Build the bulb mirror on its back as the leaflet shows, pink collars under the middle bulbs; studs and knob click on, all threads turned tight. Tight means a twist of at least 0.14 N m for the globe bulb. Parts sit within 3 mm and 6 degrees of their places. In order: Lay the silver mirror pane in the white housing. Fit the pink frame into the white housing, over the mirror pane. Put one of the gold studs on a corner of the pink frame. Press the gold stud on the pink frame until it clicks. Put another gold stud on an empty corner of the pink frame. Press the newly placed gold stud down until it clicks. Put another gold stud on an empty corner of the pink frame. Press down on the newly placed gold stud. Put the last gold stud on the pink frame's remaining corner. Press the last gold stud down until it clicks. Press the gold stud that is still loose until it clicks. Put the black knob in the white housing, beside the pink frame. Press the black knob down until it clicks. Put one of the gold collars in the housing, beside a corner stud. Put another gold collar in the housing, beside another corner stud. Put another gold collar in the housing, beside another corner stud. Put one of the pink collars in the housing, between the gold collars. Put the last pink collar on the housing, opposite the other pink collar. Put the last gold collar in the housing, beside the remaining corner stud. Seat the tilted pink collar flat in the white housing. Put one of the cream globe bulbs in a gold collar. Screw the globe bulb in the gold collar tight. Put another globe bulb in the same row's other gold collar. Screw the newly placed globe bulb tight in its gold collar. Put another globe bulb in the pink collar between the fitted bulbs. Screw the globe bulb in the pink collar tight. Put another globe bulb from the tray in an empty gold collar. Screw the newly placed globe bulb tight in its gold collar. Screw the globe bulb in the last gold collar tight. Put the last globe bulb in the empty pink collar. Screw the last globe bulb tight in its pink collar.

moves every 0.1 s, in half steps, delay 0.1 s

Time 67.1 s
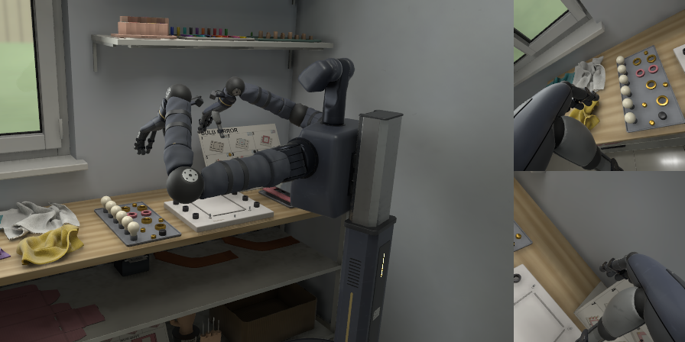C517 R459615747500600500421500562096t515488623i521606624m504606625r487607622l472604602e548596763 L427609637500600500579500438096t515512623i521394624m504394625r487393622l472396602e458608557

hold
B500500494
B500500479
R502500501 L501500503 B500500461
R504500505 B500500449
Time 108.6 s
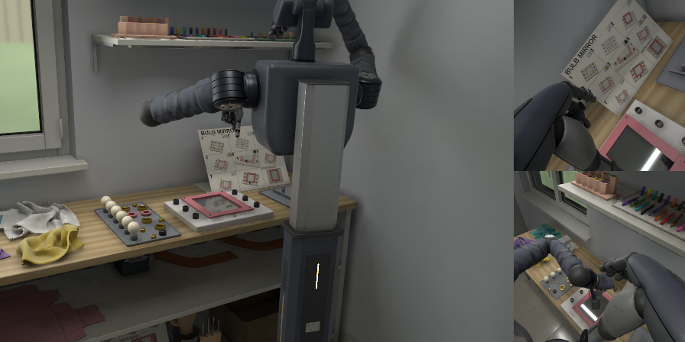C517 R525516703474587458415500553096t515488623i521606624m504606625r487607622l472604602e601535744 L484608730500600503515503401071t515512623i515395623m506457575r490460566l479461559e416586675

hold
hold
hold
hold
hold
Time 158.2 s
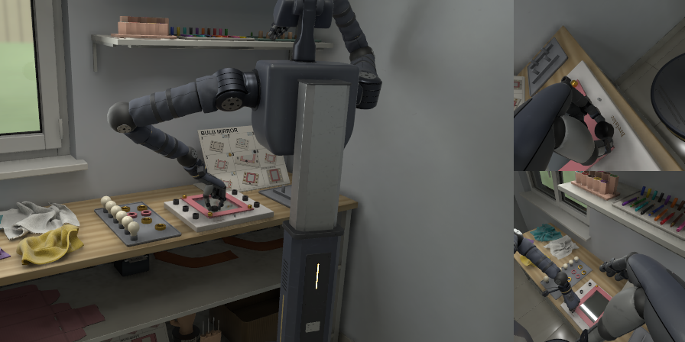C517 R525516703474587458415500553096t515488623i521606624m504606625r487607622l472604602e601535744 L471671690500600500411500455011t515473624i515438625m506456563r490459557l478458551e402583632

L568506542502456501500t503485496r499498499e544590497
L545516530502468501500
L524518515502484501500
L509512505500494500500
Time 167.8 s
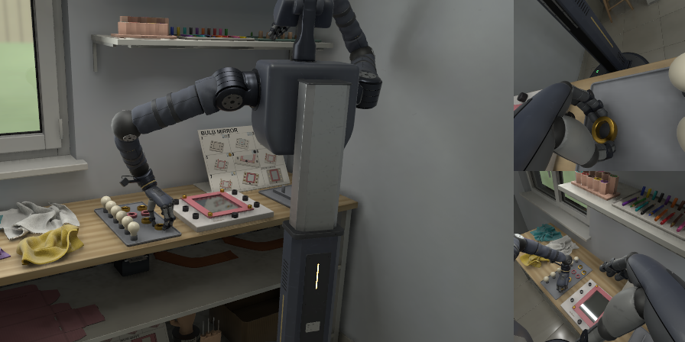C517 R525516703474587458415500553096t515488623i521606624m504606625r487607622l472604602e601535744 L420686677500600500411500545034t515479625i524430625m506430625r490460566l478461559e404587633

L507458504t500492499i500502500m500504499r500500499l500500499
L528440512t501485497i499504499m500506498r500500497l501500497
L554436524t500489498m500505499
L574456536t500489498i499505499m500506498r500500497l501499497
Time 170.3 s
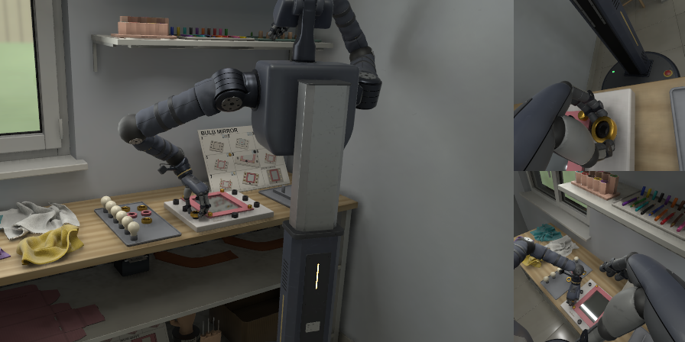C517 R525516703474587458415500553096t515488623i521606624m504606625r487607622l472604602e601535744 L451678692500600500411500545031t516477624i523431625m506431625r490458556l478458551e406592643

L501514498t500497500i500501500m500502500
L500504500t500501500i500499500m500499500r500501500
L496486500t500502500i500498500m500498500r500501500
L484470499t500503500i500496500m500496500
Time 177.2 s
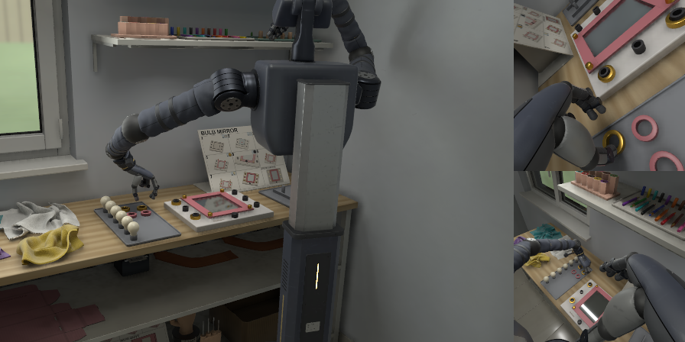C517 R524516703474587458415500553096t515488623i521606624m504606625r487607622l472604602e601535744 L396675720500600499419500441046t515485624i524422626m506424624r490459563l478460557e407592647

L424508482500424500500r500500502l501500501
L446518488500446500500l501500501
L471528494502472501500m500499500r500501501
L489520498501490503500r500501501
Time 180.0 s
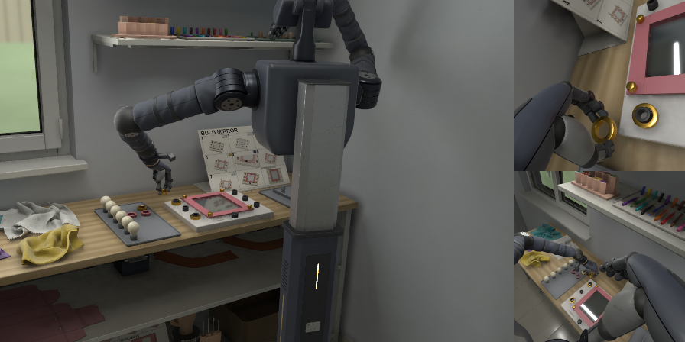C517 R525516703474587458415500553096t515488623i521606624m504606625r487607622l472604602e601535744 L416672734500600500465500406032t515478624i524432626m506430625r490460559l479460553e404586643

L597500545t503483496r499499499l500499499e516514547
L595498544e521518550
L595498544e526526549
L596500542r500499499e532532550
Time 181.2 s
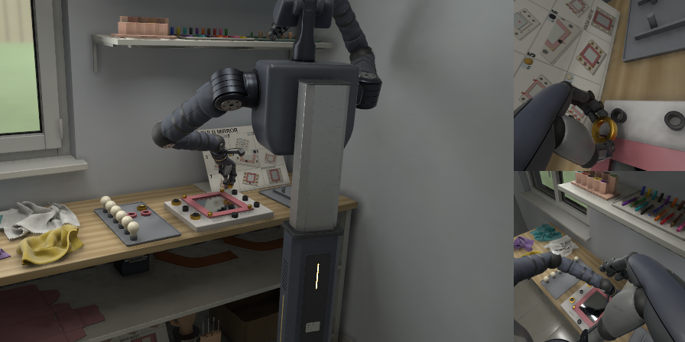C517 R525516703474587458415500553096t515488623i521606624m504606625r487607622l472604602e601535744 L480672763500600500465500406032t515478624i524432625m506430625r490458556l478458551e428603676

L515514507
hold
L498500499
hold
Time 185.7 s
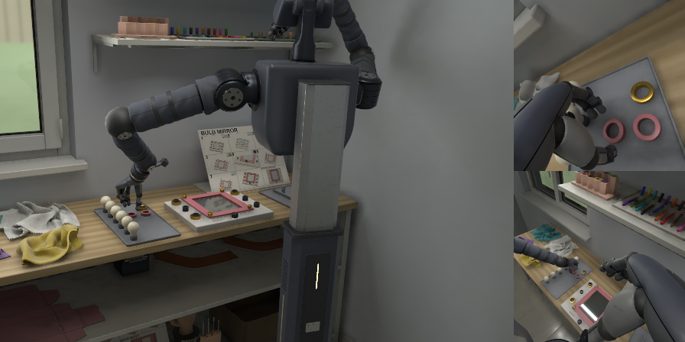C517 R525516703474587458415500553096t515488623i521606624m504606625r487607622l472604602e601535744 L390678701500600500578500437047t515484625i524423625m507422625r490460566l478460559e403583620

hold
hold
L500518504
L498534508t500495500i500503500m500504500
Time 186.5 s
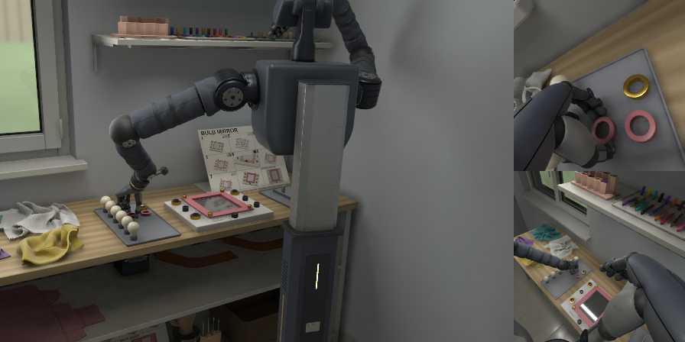C517 R525516703474587458415500553096t515488623i521606624m504606625r487607622l472604602e601535744 L389686703500600500578500437037t515479624i524427625m506427625r490460566l478460559e405589622

Lt500502500i500504500m499500500
L500498500i500504500m500499500
L502484501t500499500i499499500m500501500
L506464501t500491499i499501500m500505499r500500499l501500500
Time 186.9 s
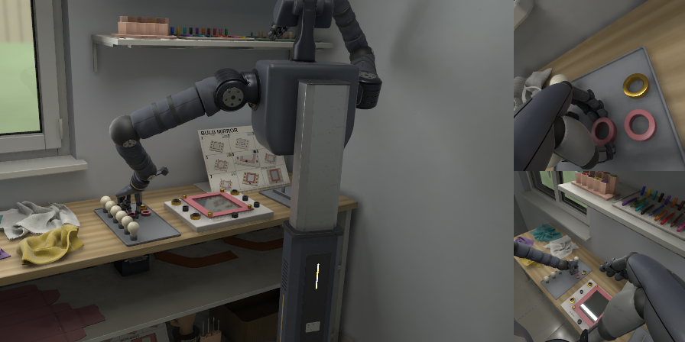C517 R525516703474587458415500553096t515488623i521606624m504606625r487607622l472604602e601535744 L389686702500600500578500438036t515481624i524430625m506428625r490460566l478460559e405589622

L524444503t501484497i499504499m500508498r500500497l501500498
L545436507t501482496i499508498m500509497
L568450511t501484496r500500497l501500497
L588474514i499509498m500510497r500500497
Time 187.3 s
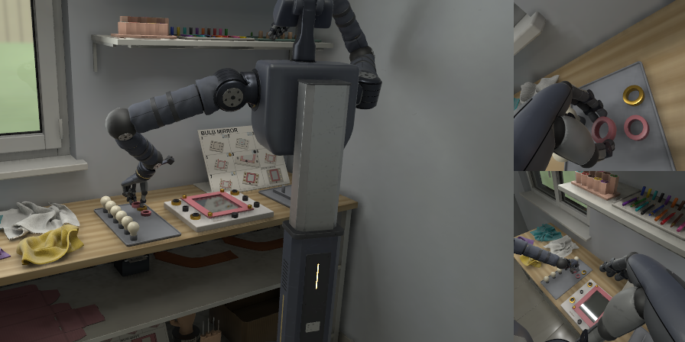C517 R525516703474587458415500553096t515488623i521606624m504606625r487607622l472604602e601535744 L396674703499600500578501438032t516477624i523430625m506429625r490460563l479460557e403583620

L597492515r500500497l501500498e508530517
L597498515t500487498i499507499m499508498r500500497l500500498e513538524
L596500516t500488498i500505499m499507498r500500497l500500498e517546527
L597502515t500488498m500506498l500500498
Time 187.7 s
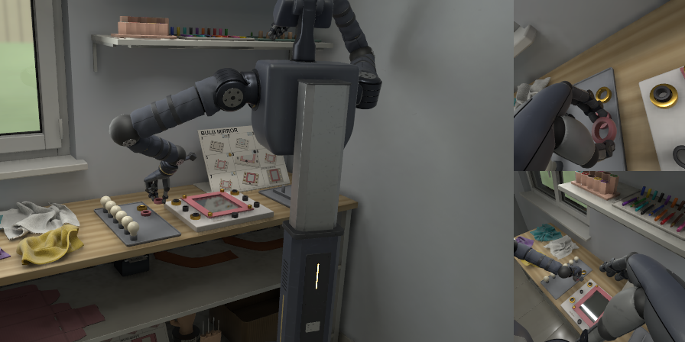C517 R525516703474587458415500553096t515488623i521606624m504606625r487607622l472604602e601535744 L415672706499600500578501438032t516477624i523431625m506430625r490460561l479460555e405589623

L595502514r500499498l500499498
L586504513i499504499r500499498l500499498
L560512509
L532518505
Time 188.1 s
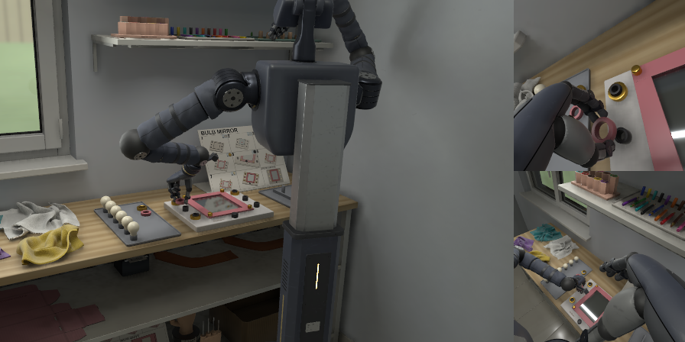C517 R525516703474587458415500553096t515488623i521606624m504606625r487607622l472604602e601535744 L437673710500600500578501437032t516477624i524431625m506430625r490460557l479459552e410601629

L513514501r499499499l500499499
L503506499
hold
Lr500498499
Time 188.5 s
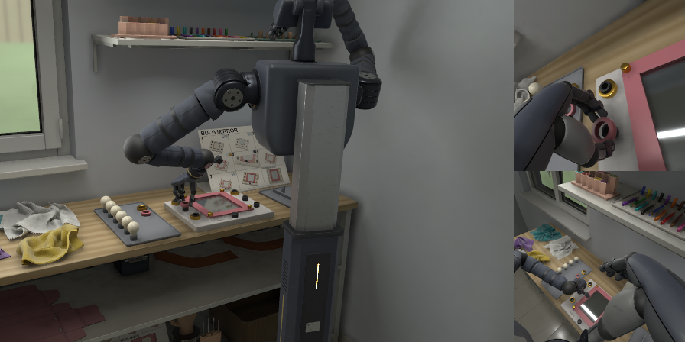C517 R525516703474587458415500553096t515488623i521606624m504606625r487607622l472604602e601535744 L439675710500600500578501438032t516477624i524431625m506430625r490459556l478458551e413604631

hold
L503502502
L502504504
L499506502
L496508500
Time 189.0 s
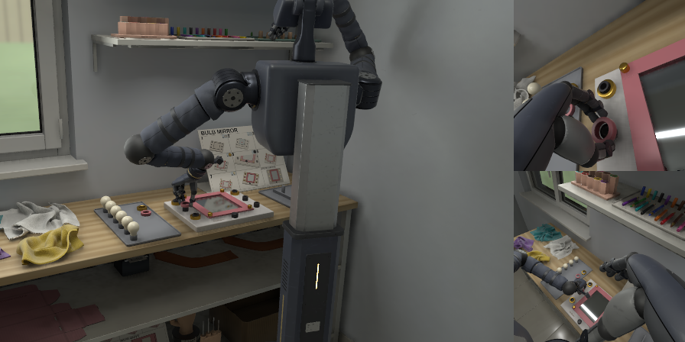C517 R525516703474587458415500553096t515488623i521606624m504606625r487607622l472604602e601535744 L439676710500600500578500437032t516477624i524431625m506430625r490457556l478458551e413605631

L498512499
L500512500
hold
hold
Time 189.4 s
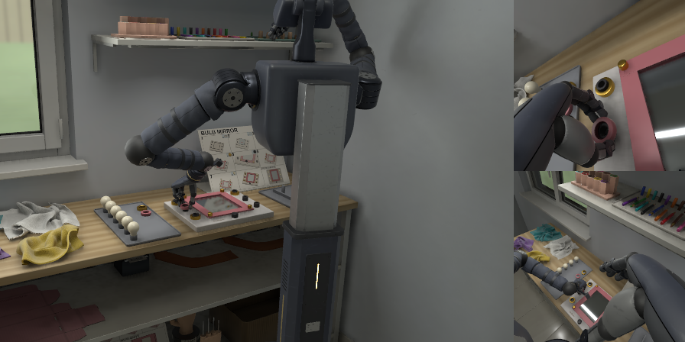C517 R525516703474587458415500553096t515488623i521606624m504606625r487607622l472604602e601535744 L439678710500600500578500438032t516477624i524431625m506430625r490457556l478458551e414606631

hold
L500508500
L500514500t499491498i499503499m500505498
L500512500t500497500i500501500m500502500
L500508500t500501500i500499500m500499500
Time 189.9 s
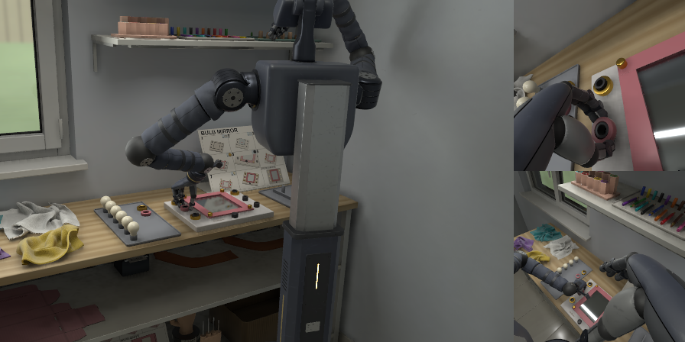C517 R525516703474587458415500553096t515488623i521606624m504606625r487607622l472604602e601535744 L439680710500600500578500438032t515477624i524431625m506430625r490457556l478458551e414606631

Lt500502500i500498500m500498500
Lt500500499i500499500m500500499
L496486500500498500500t500501500i500499500m500499500e491488504
L487472499500496500500t500505500i500494500m500494500r500501501l500501501
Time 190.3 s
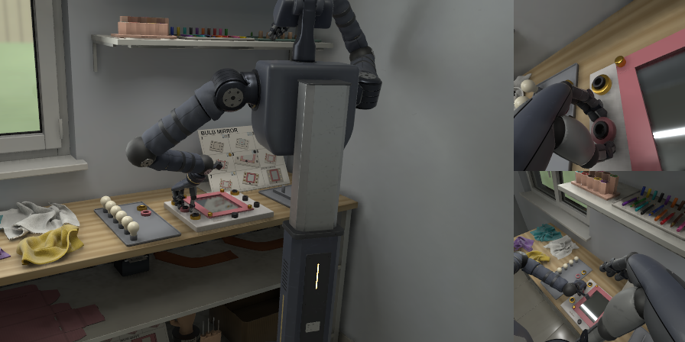C517 R525516703474587458415500553096t515488623i521606624m504606625r487607622l472604602e601535744 L439681710500600500578500437036t515479624i524429625m506428625r490457556l478458551e415607631

L462470498500488500500r500501502
L437480496498478499500t500504500r500501505l501502505
L423490495500474500500t500501500r500501504l501501504
L419496495500474500500i500499500r500501507
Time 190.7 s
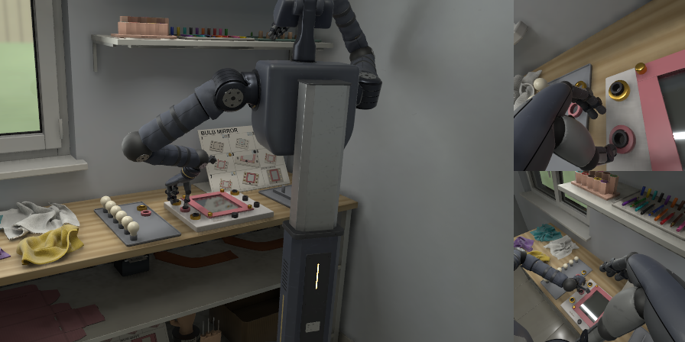C517 R525516703474587458415500553096t515488623i521606624m504606625r487607622l472604602e601535744 L431675710500600500584500445046t515484624i524423625m507422625r490458558l478460553e411602630

L418500496500474500500l501502503
L419500495500474500500r500501504l501501503
L422504494500476500500r500500502e492484502
L428508495500476500500
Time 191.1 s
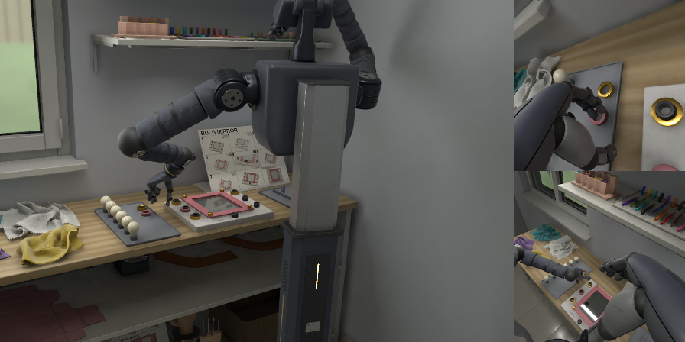C517 R525516703474587458415500553096t515488623i521606624m504606625r487607622l472604602e601535744 L413675709500600500593500463047t515484624i524423625m507422625r490460565l479462557e409598628

L450518497500484500500l500500501
L477524500499492502500l500500501
L493518500
hold
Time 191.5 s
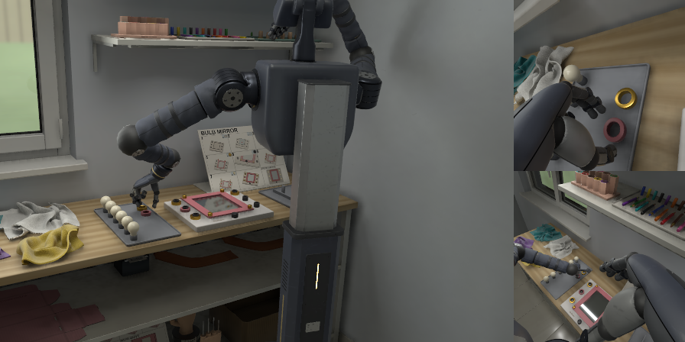C517 R525516703474587458415500553096t515488623i521606624m504606625r487607622l472604602e601535744 L402679708500600499597500475047t515484624i524422625m507422625r490460566l479461559e409598629

L501500498
hold
hold
hold
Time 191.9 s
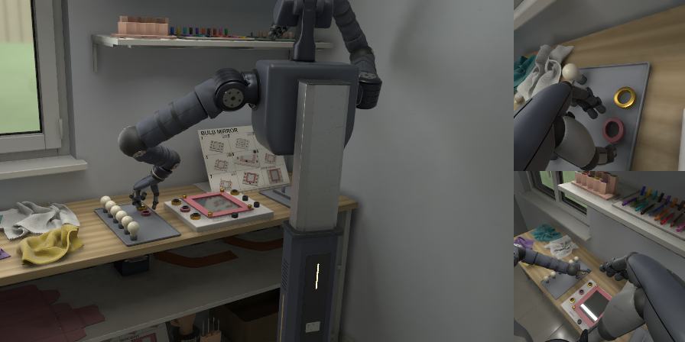C517 R525516703474587458415500553096t515488623i521606624m504606625r487607622l472604602e601535744 L402680708500600499597500475047t515484624i524422625m507422625r490460566l479461559e409599630

L500510504
L499520509
L499524506
L501524503t500496500i500504500m500504500
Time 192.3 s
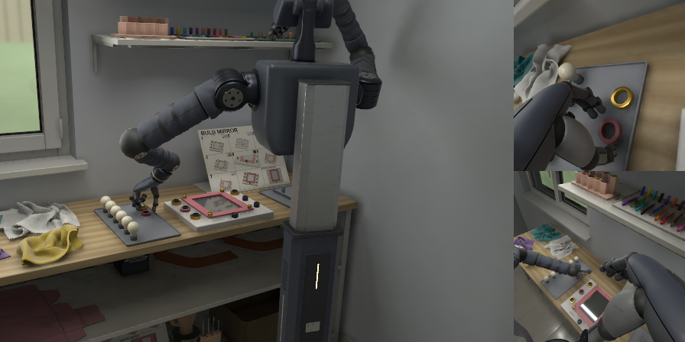C517 R525516703474587458415500553096t515488623i521606624m504606625r487607622l472604602e601535744 L402682709500600499597500475047t515484624i524422625m507422625r490460566l479461559e410600630

L500520500t500495500m500505500
L500512500t500495500i500504500m500505500
L501506498t500496500i500504500m500505500
Lt500496500i500504500m500505500
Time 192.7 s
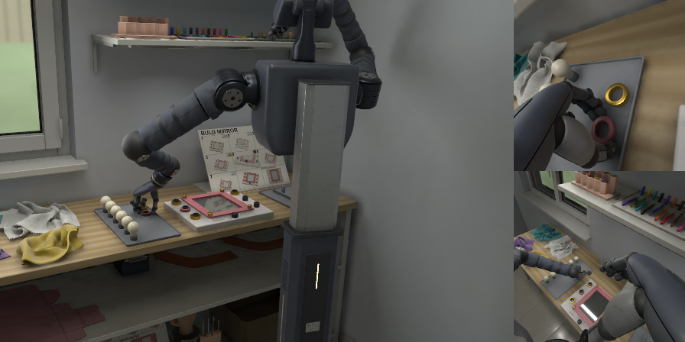C517 R525516703474587458415500553096t515488623i521606624m504606625r487607622l472604602e601535744 L401686709500600499597500475037t515479624i524427625m506427625r490460566l479461559e412602631

Lt500496500i500504500m500505500
L500498500t499501500i500504500m500499500
L502480501i500504501
L507460504500502500500t500495499i499500500m500503499
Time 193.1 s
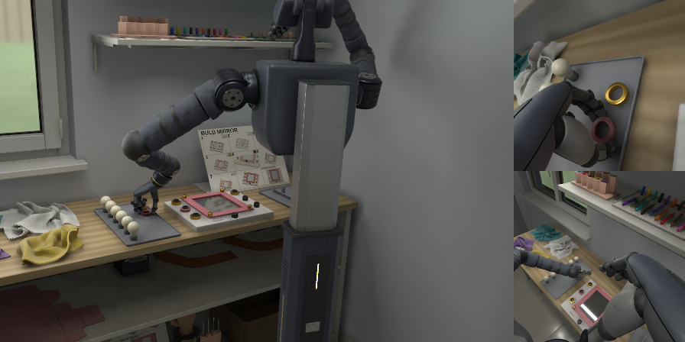C517 R525516703474587458415500553096t515488623i521606624m504606625r487607622l472604602e601535744 L402686709500600499597500475035t515480625i524431625m507429626r490460566l479461559e412602631

L528442512500508500500t501488498i499502499m500507498r500500498l500499499
L551436520500512500500t501482496i499505498m499510497r500500497l501500497
L574454529500518500500t500499500i501503500m500502500r500500501l500500501e498498518
L590480537500524500500t499501502i501502501m500502502r500500502
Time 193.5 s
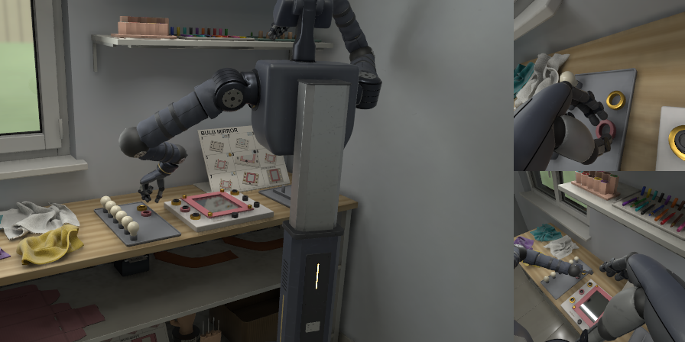C517 R525516703474587458415500553096t515488623i521606624m504606625r487607622l472604602e601535744 L410673712500600500595500468015t516466622i523435624m506436623r490460564l479461557e410599631

L597494541500524500500i501502501m500501502
L595498540501524498500t500498501i500504500m500504501
L596500538501526498500t500495500i500505500m500505500
L598500539500526500500t500494500i500505500m500505500e529532544
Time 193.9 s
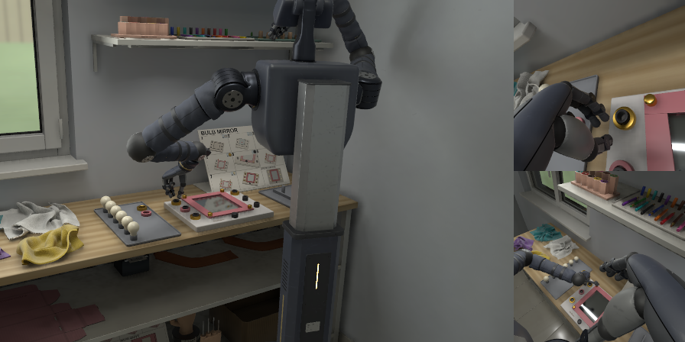C517 R525516703474587458415500553096t515488623i521606624m504606625r487607622l472604602e601535744 L430672721500600500587500451015t515469625i524438625m506438626r490460566l479461560e414605638

L596500538500524500500t500495500i500505500m500506500e532530550
L596500538500524500500t500495500i500505500m500505500e536528548
L596502538500524500500t500495500i500505500m500506500e541528548
L595500540500524500500t500495500i500505500m500505500e542526549
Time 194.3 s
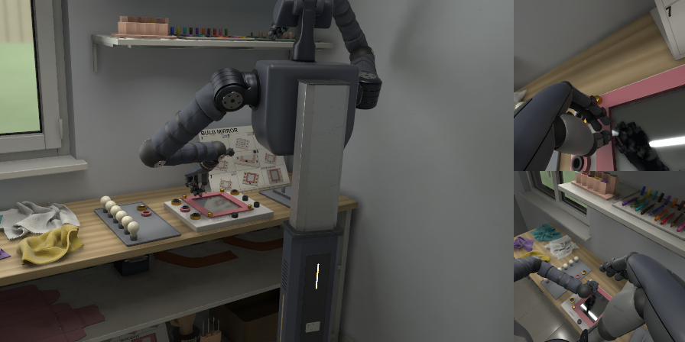C517 R525516703474587458415500553096t515488623i521606624m504606625r487607622l472604602e601535744 L449672728500600500578500437004t515463625i524444625m506444626r490460566l479461560e421612648

L596500538500524500500i500503499m500501499e544522551
L598500539501526498500t501491497i499505498m500504498r500500499l500500499
L596500538501526498500t501485494i498507497m499507496r500500497l501500497
L596500538500524500500t502483493i498508497m499509496
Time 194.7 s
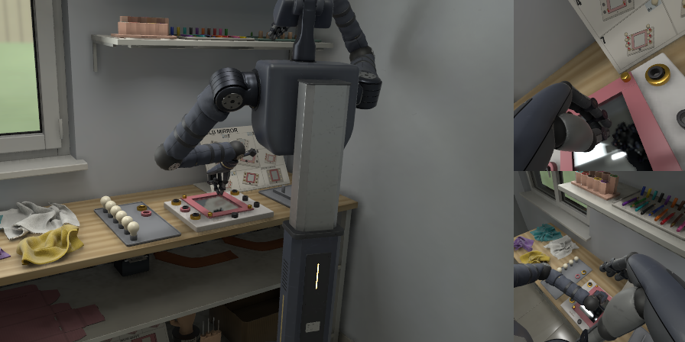C517 R525516703474587458415500553096t515488623i521606624m504606625r487607622l472604602e601535744 L474672738500600500563500422000t515457624i524449625m506449625r490460566l478461559e431617659

L595500537500524500500t501493497i499504499m500504498r500500497l501499497e553508551
L588502536500522500500t500499500i499501500m500501500r500500497l501499497e548504548
L561510526500516500500m500501500r500500497
L536518515501510498500l500499498
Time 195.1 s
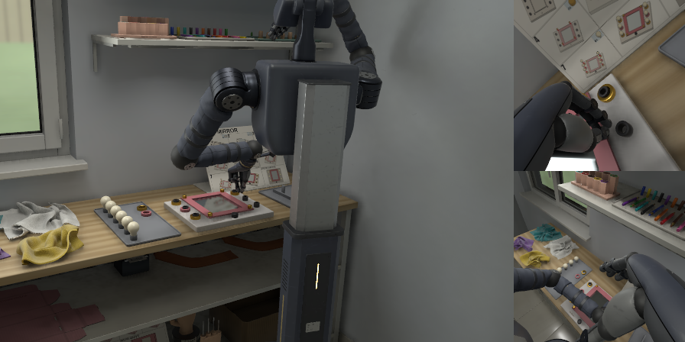C517 R525516703474587458415500553096t515488623i521606624m504606625r487607622l472604602e601535744 L493673746499600500548500413000t515457624i524449625m506449625r490460562l479460555e443619670

L514514504r499499499
L503506499i500502499l499500500
Lr500499500l500500501
hold
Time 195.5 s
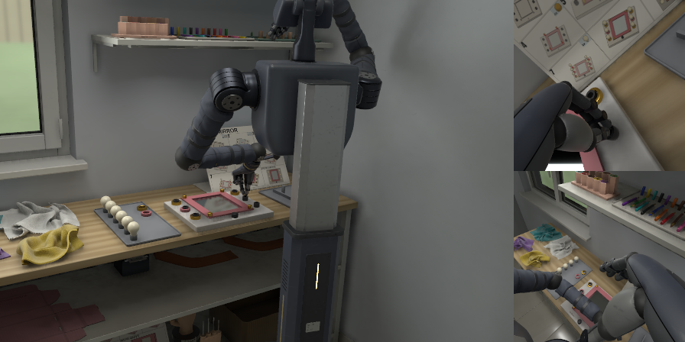C517 R525516703474587458415500553096t515488623i521606624m504606625r487607622l472604602e601535744 L496675747500600500546500411000t515458624i524449625m506449625r490459560l478460554e446620672

L498498499
L485488493500496500500t500504500i500495501m501495500r500500501l500500501
L469480486500492500500t500517501i502484502m501482501r500501503l501502503
L439484474500484500500t500525500i501478501m500476500r500502504l500501504
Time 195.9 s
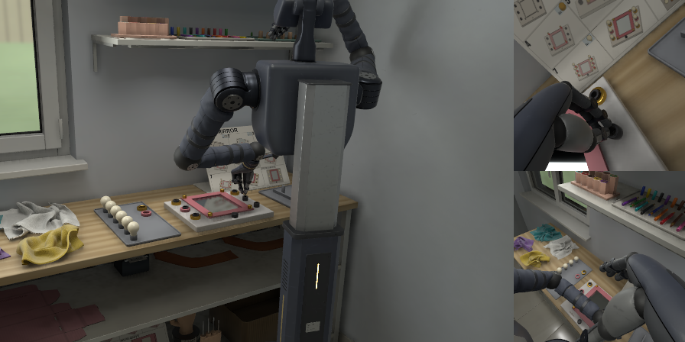C517 R525516703474587458415500553096t515488623i521606624m504606625r487607622l472604602e601535744 L494673746500600500548500412000t515459624i524446625m506447625r490459561l478460555e445620671

L410494463500478500500t500522500i500479500m500479500l500501504e446488458
L399500459500474500500i498488499r500500502l500500502e442484450
L397500458500474500500e444484447
L398500456499474502500r500499501e446482446
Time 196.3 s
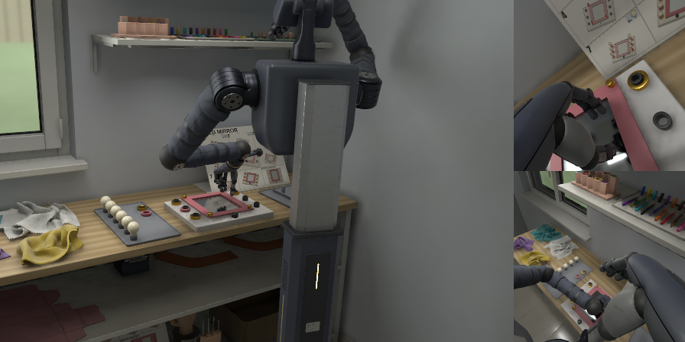C517 R525516703474587458415500553096t515488623i521606624m504606625r487607622l472604602e601535744 L475672739500600500562500422045t515483625i524423626m507423625r490460565l478461559e434618663

L398500456499474502500e451478446
L400500457500474500500e454476446
L397500458500474500500e455472447
L397500458498474499500e459470449
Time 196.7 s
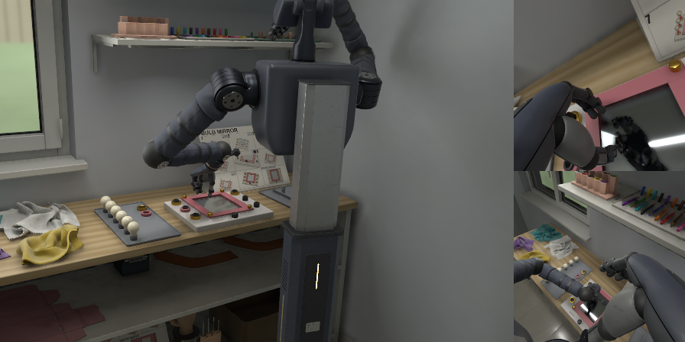C517 R525516703474587458415500553096t515488623i521606624m504606625r487607622l472604602e601535744 L455672730500600500575500433047t515485625i523423626m507422625r490460566l479461559e423613650

L397500458500474500500e462466451
L400500457500474500500e465464453
L399500459500474500500e468464457
L398500456499474502500e471462459
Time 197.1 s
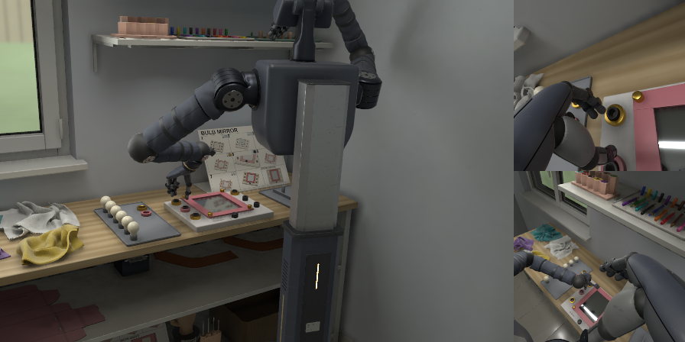C517 R525516703474587458415500553096t515488623i521606624m504606625r487607622l472604602e601535744 L429672720500600500588500452047t515485625i523423626m507422625r490460566l479461559e414606639

L398502456499474502500e475462464
L401510458500474500500
L410520463500476500500
L442530476500484500500
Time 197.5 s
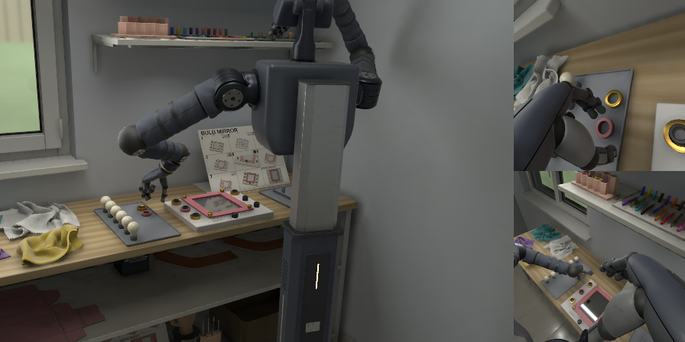C517 R525516703474587458415500553096t515488623i521606624m504606625r487607622l472604602e601535744 L407674710500600500595500470047t515485625i523423626m507422625r490460566l479461559e409598631

L476536490
L495526497
hold
hold
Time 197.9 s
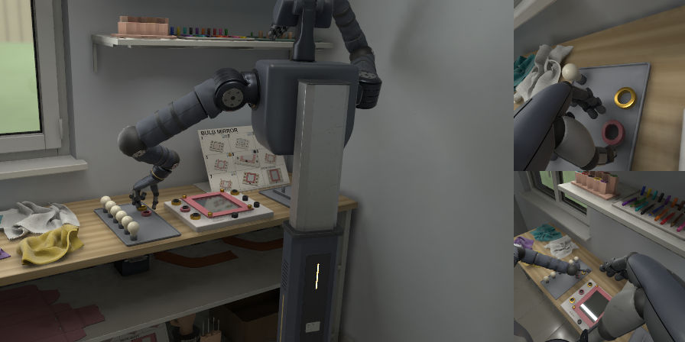C517 R525516703474587458415500553096t515488623i521606624m504606625r487607622l472604602e601535744 L402680708500600500597500475047t515485625i523423626m507422625r490460566l479461559e409598629

hold
L502518501
L502534501t500495500i500505500m500504500
L501532498t500494500m500505500
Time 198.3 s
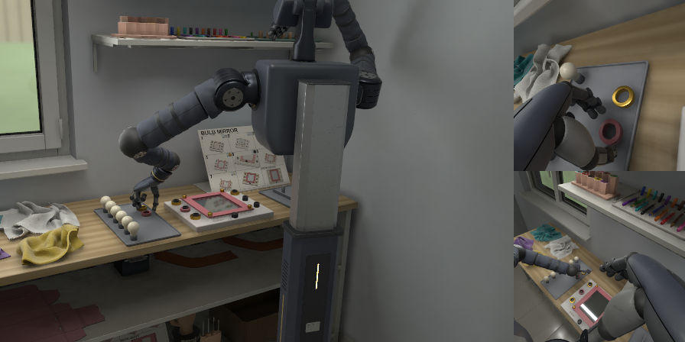C517 R525516703474587458415500553096t515488623i521606624m504606625r487607622l472604602e601535744 L402682708500600500597500474047t515484625i523423626m507422625r490460566l479461559e410599629

L503522499i500506500m500505500
L501512498t500495500i500506500m500505500
Lt500495500i500506500m500505500
Li500506500m500505500
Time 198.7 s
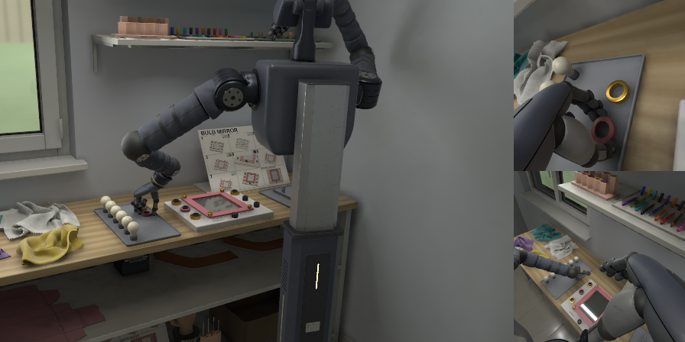C517 R525516703474587458415500553096t515488623i521606624m504606625r487607622l472604602e601535744 L402686708500600500597500475034t515479625i523430626m507429625r490460566l479461559e411602630

L500498500t500498499i500502499m500501499
L500484500t500491498i500505499m500503499r500500499
L500466500t501484496i499507498m499506498r500500497l501500497
L500458500t501481496i499509498m499508498
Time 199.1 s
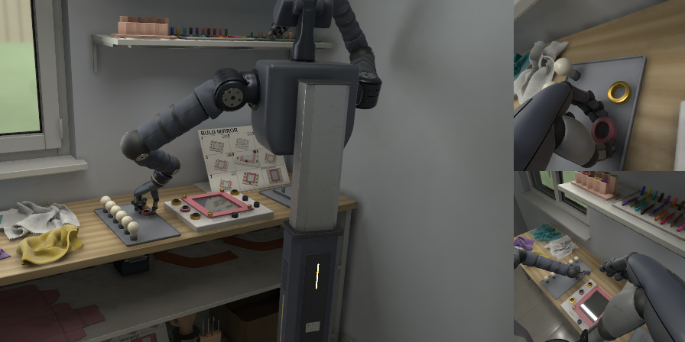C517 R525516703474587458415500553096t515488623i521606624m504606625r487607622l472604602e601535744 L402684708500600500597500475032t515478624i524432626m507430625r490460565l479461559e411601630

L500462500m500508497r500500497
L500478500i499510498m500509497r500500497l501500498
Ll500500498
Lr500500497l500500498
